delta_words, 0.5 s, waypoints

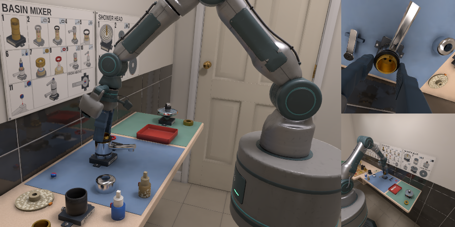R -216 373 875, -17 98 -8, -12 -11 -99, 55. Base. Camera 472, 2 30 95, 100 -7 0

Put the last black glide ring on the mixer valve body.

R down 5 open 10 B500500500
